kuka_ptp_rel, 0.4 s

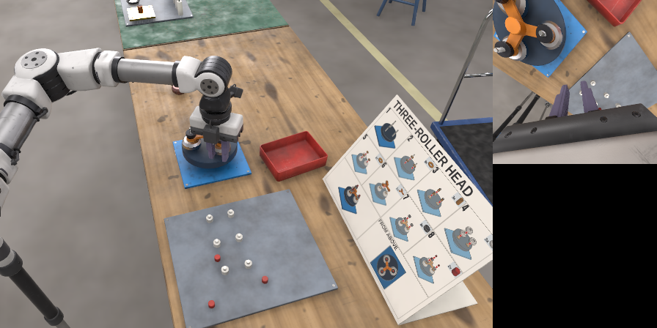R joints -87 99 86 98 81 93 96, 654 315 144, 0 1 -100, 95 -31 0, 23. Torso joints 632. Base. Camera 706 -386 842, 2 69 -72, 100 -2 1

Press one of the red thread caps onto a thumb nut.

PTP_REL {A1 2.88, A2 -1.86, A3 2.79, A4 10.90, A5 2.66, A6 -3.92, A7 -11.53}
